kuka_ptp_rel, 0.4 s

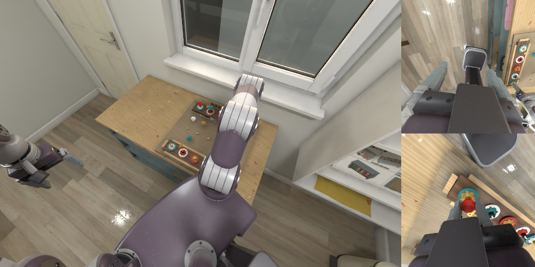R joints 65 46 40 130 0 -36 140, 121 -321 87, 0 0 -100, 43 90 0, 34. L joints -2 10 8 106 0 56 2, 415 176 413, 0 0 -100, 0 -100 0, 94. Torso joints 819. Base. Head -43 57. Camera -7 -49 901, 40 -37 -84, -68 -73 0

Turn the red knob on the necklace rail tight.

R: PTP_REL {A1 -0.30, A2 0.01, A3 0.08, A4 0.03, A5 -0.03, A6 -0.14, A7 0.31}
R: GRIP(45.8)
